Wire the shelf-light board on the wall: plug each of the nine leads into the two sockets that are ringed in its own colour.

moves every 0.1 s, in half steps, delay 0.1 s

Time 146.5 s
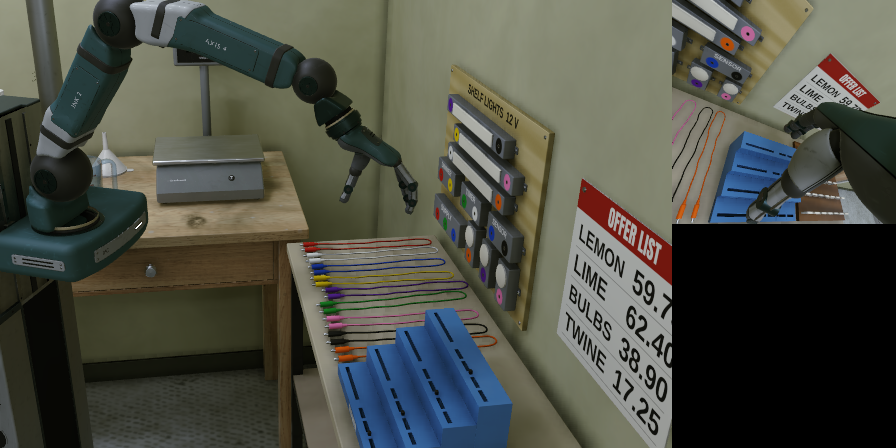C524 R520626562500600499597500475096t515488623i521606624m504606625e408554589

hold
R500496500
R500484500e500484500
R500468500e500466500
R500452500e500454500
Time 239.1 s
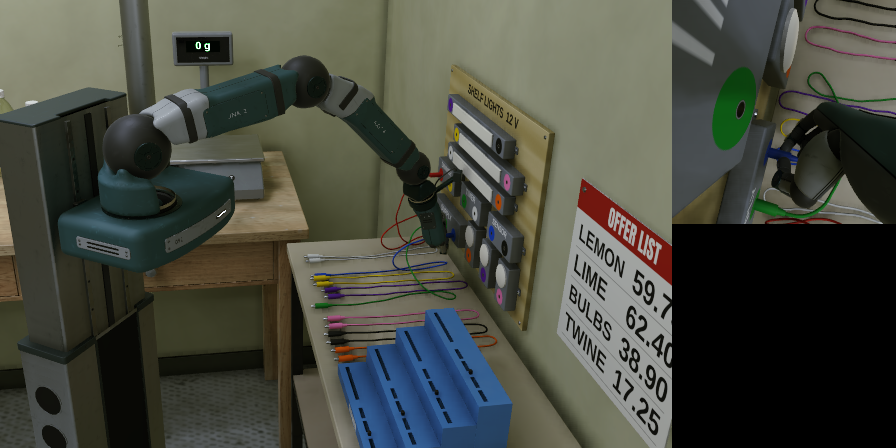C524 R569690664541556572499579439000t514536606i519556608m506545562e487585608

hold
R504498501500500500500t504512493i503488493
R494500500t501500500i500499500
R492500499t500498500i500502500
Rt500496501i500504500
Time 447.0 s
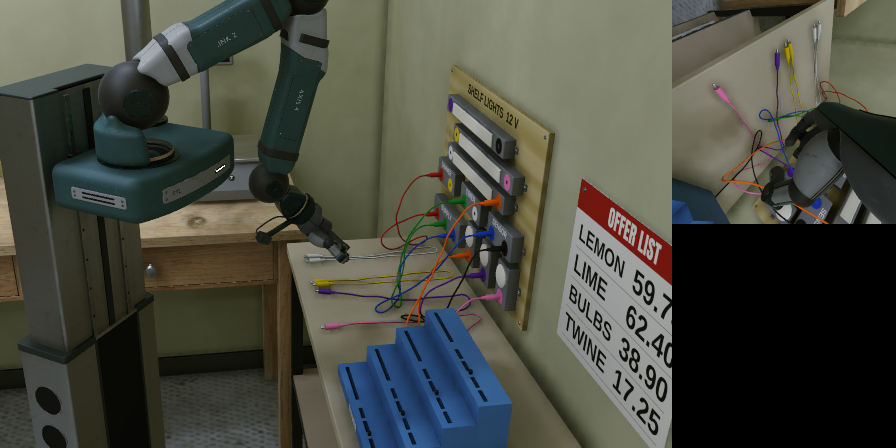C524 R508671590573558464513540591020t517522607i517571608m507543574e486540590

hold
hold
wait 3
Rt504502501i500503502m500500501
Rt525515503i499518508m499503518
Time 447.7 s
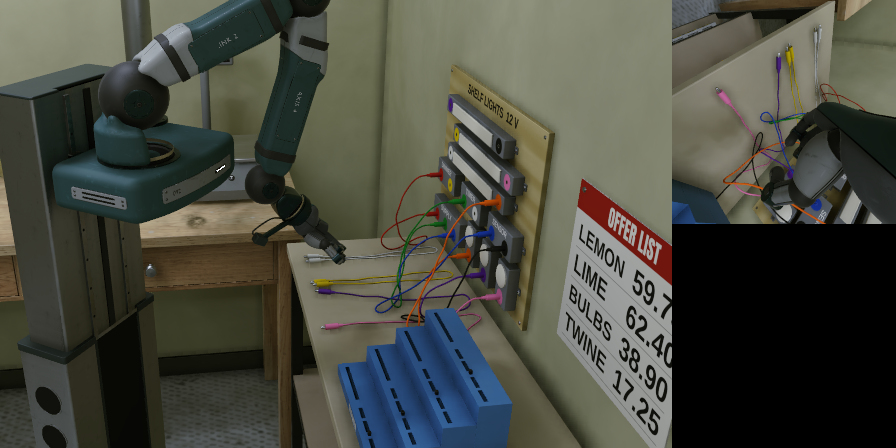C524 R508672590573558464512540591020t517522607i517571608m507543574e486540590

Rt544535496i501546505m497528545
Rt546553482i504558494m497580545
Rt525561469i508547487m499600516
Rt499552468i508525487m501584483
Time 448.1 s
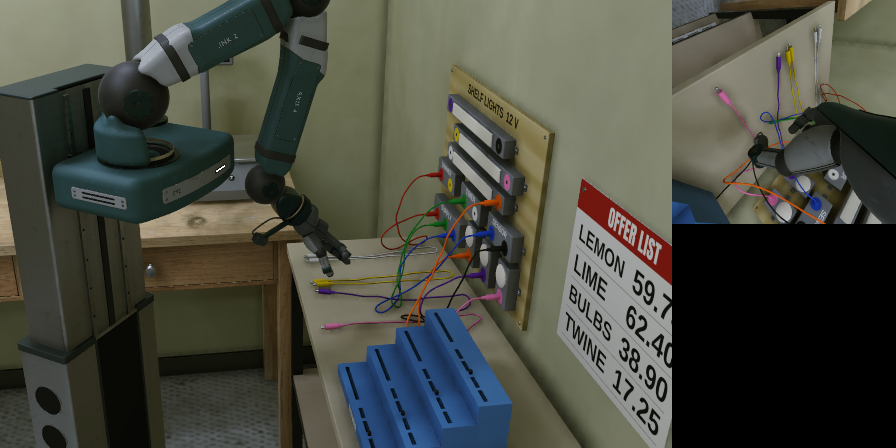C524 R508672590573558464512540591031t566561601i518623611m503590627e486540590

Ri507511491
Rt494512491i504504497m500512489
Rt496500503i503495505m500479514
Rt493490513i503486512m500420518
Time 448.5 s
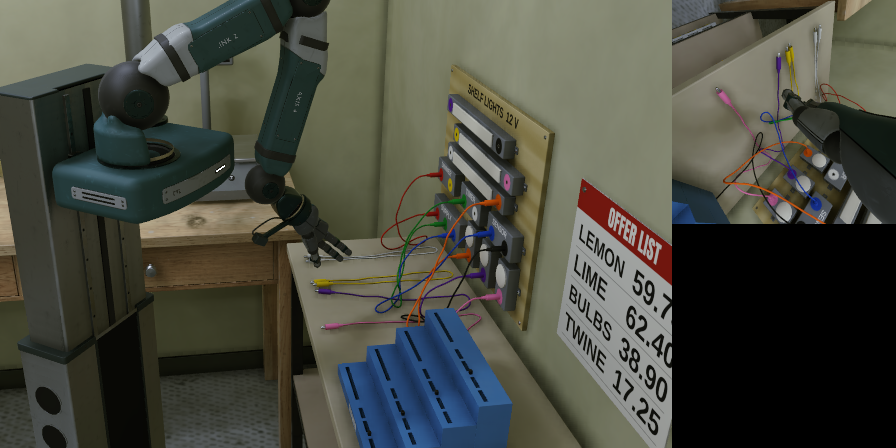C524 R508672590573558464512540591029t562601574i526640600m504651604e486540590

Rt483483518i502475518m501393480
Rt475481515i502480513m501416443
Rm501464443
Rt487493502i500492504
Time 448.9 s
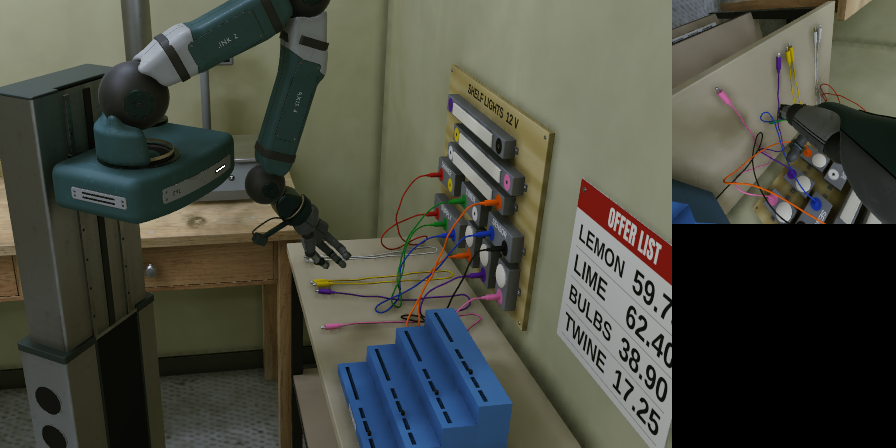C524 R508672590573558464512540591000t540584594i529616618m505540580e486540590

Rm500501492
Rt499497501
R509496495495498502500t500498500
R521488485483492504500i500499500
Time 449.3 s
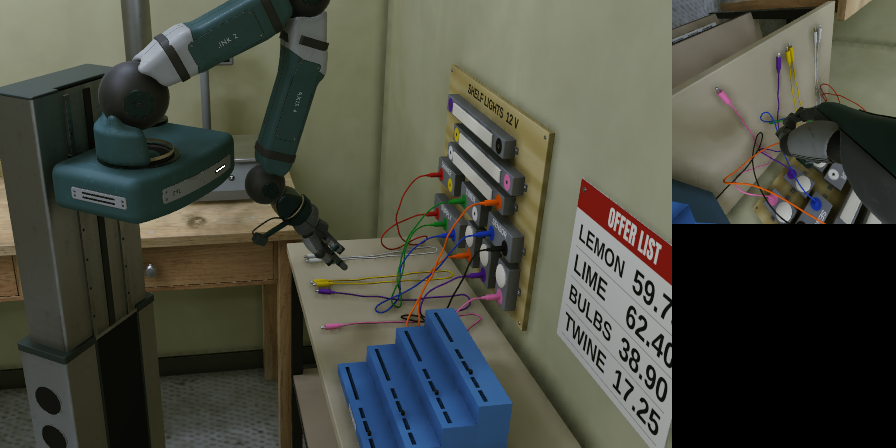C524 R508672590573558464512540591000t533579594i529611621m505541564e486540590

R538476474471484508500
R555468464462476515500
R571464457456468519500
R578466452454462523500
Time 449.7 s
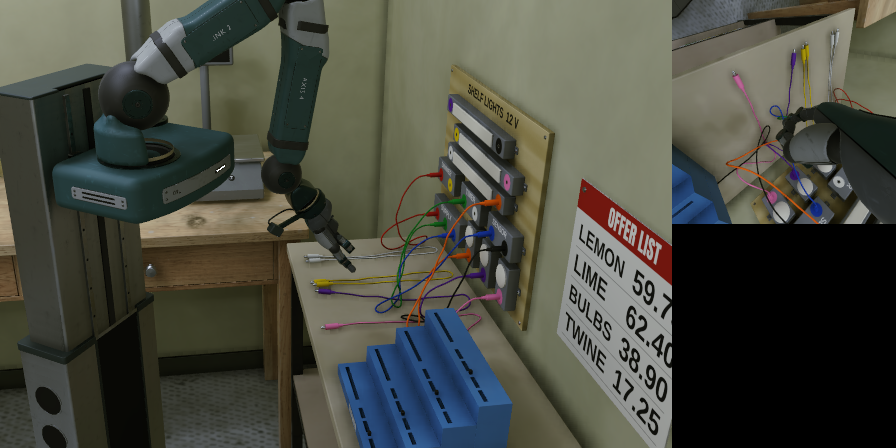C524 R517667585574555462497560580000t533578594i529610621m505541564e481528582

R578468450458458524500
R580472450462456526500
R580478452467454528500
R581486453471454529500
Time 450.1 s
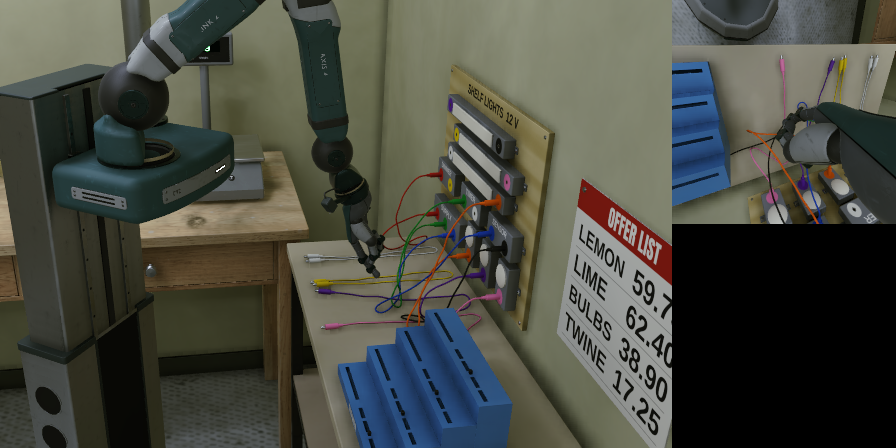C524 R533660576576557469464577554000t533578594i529610621m505541564e478524574

R581500459478458528500
R579516469484464524500
R574530482491472518500
R568536493495480513500
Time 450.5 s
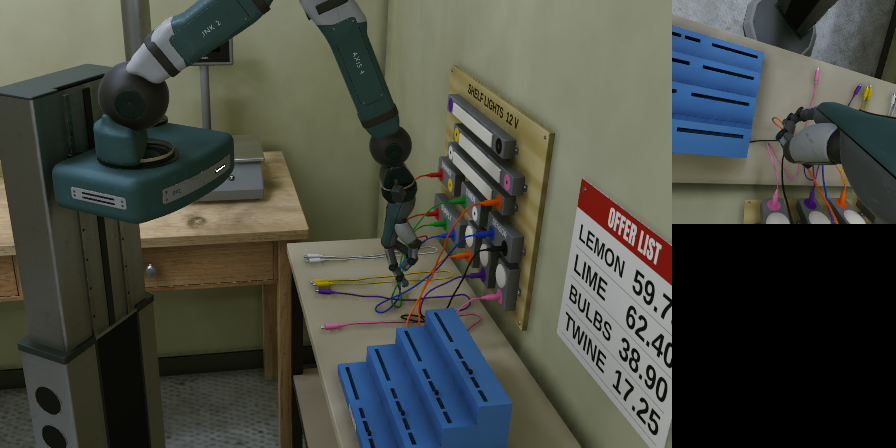C524 R550662569572567481438574528000t533578594i529610621m505541564e486532570

R563540499496486511500
R560542501496488509500
R556544501498490506500
R549544502499492504500
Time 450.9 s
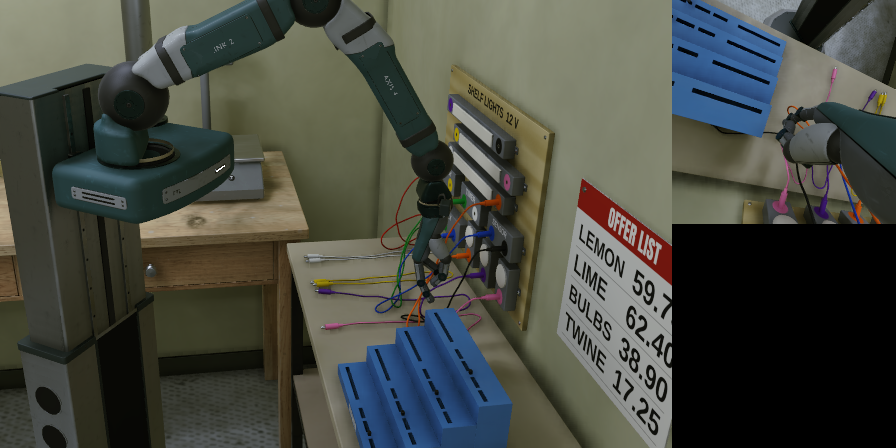C524 R563670569568572487430569519000t533578594i529610621m505541564e494546570

R540542503499492504500
R533542503499494504500
R528540500499496502500
R522540500
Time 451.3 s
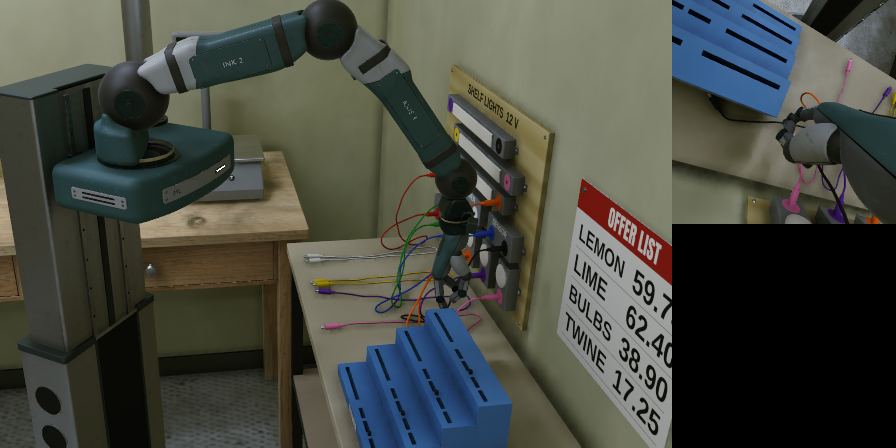C524 R571679570566574489427567515000t533578594i529610621m505541564e498558570

R515538500
R511536500500500500500
R511534500
R509534499
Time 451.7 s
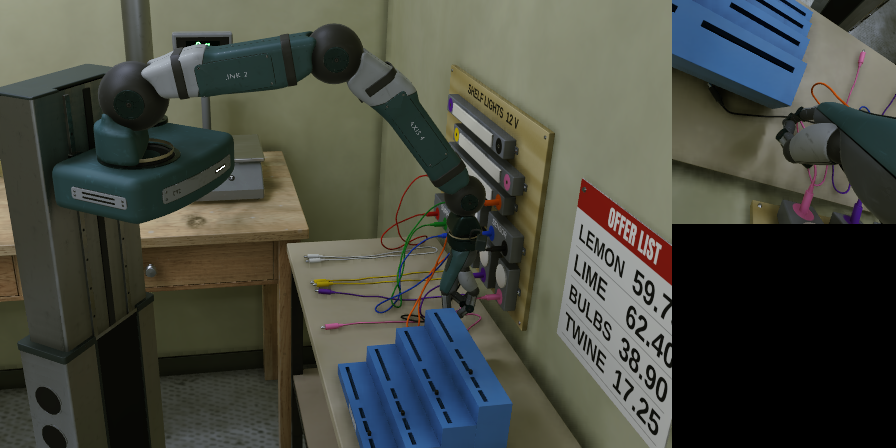C524 R574687570566575490427566515000t533578594i529610621m505541564e500566570

R509532499
R506528500
R504518500
hold
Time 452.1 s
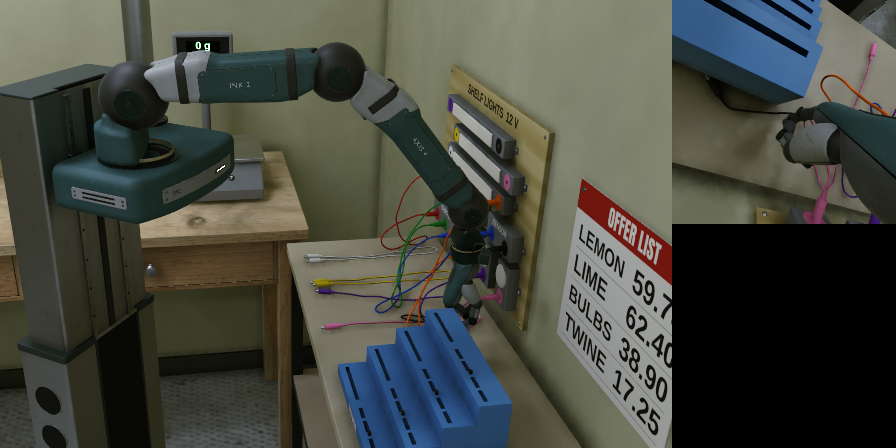C524 R576694570566575490427566515000t533578594i529610621m505541564e501573570

hold
hold
R500502500
R499508502
R499512502
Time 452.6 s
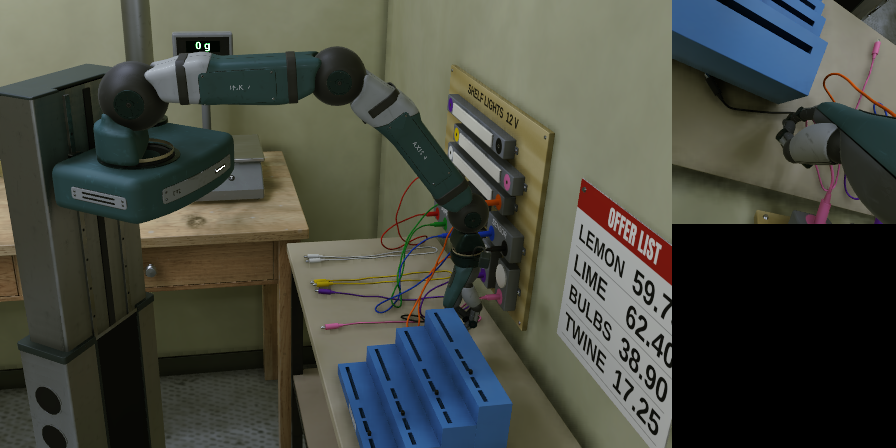C524 R576694570566575490427567515000t533578594i529610621m505541564e501573570

R500512500
R500510500
R500510500
R500510500
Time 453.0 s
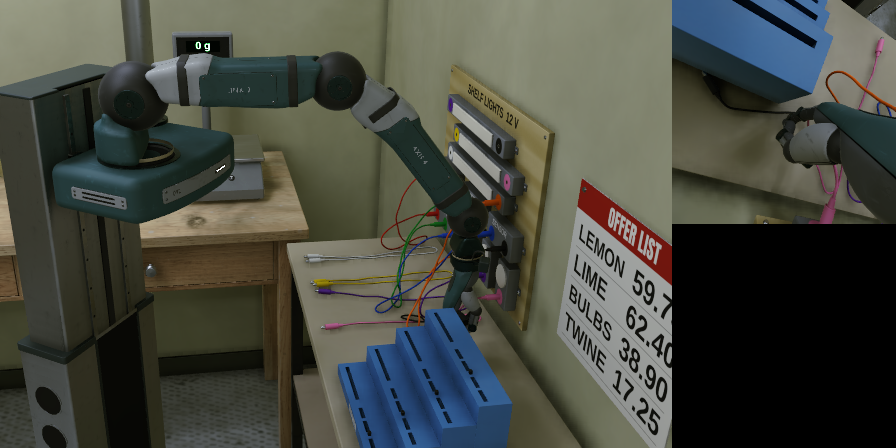C524 R576697570566575490427567515000t533578594i529610621m505541564e501576570

R500508500
R500506500
R500506500
hold
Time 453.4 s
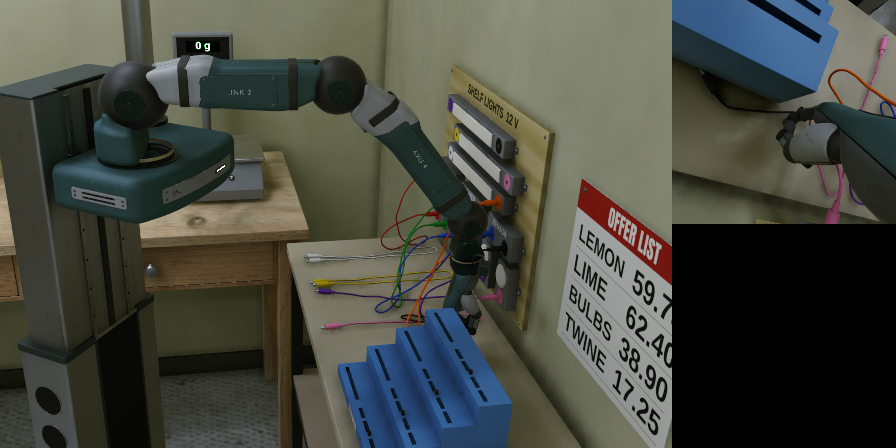C524 R576698570566575490427567515000t533578594i529610621m505541564e501577570

R501504498
R501504498
R500504500
R500506500
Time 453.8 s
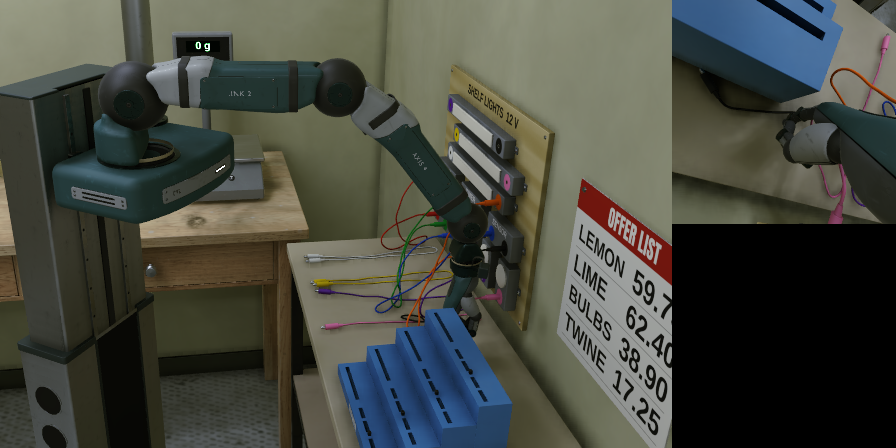C524 R576699570566575490427567515000t533578594i529609621m505541564e501578570

hold
R500500500
hold
hold
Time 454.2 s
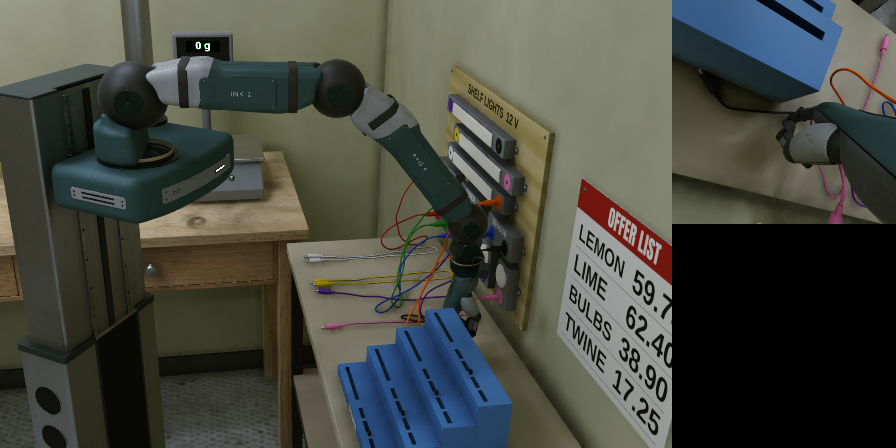C524 R576699570566575490427566515000t533578594i529609621m505541564e501578570

hold
hold
hold
R490500503500498500500i499501500
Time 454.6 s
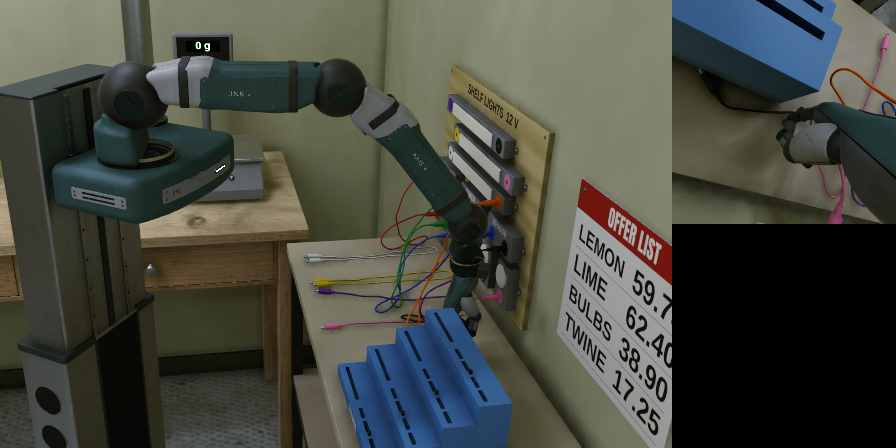C524 R576699570566575490427566515000t533578594i529609621m505541564e501578570

R479500504501496498500
R472500506501496498500
R470500505501496498500i500502500
R469500503
